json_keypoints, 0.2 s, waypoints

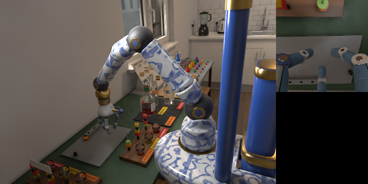R 510 22 132, -1 0 -100, 48 88 -1, 41, tips 0 -28 147, 25 14 147, -24 14 146. Base. Camera -103 709 707, 48 -79 -39, -87 -48 -9
{"arm": {"points": [510.8, 22.4, 252.4, 495.1, -4.6, 132.6, 524.3, 48.4, 132.1], "thumb": [0.0, -28.2, 146.8], "index": [24.8, 14.4, 146.9], "middle": [-24.3, 13.8, 146.4]}, "base": [0.0, 0.0, 0.000]}

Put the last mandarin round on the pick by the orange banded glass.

{"arm": {"points": [560.4, 22.1, 235.1, 546.3, -4.7, 115.2, 575.2, 48.3, 115.1], "thumb": [0.0, -28.3, 146.8], "index": [24.8, 14.6, 146.8], "middle": [-24.3, 13.9, 146.4]}, "base": [0.1, 0.1, 0.000]}
